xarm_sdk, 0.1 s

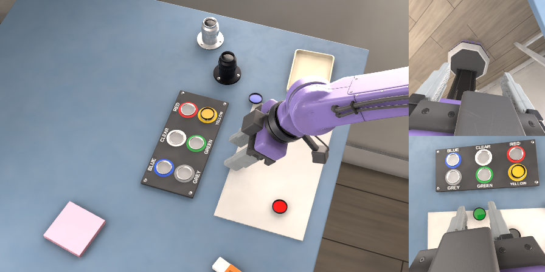R 593 -413 40, 47 -30 -83, -54 -84 0, 40. L 404 -40 172, 0 0 -100, 0 -100 0, 94. Camera 874 168 1077, -19 -51 -84, -93 37 -1
right.set_servo_cartesian([593.1, -413.5, 40.2, 180.0, -34.2, -32.7])
right.set_gripper_position(362)
left.set_servo_cartesian([404.2, -40.5, 172.0, 179.9, -0.1, -0.2])
left.set_gripper_position(850)

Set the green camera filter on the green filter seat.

right.set_servo_cartesian([594.0, -414.3, 26.3, 179.9, -34.1, -32.7])
left.set_servo_cartesian([404.7, -40.4, 171.7, 180.0, -0.1, -0.2])
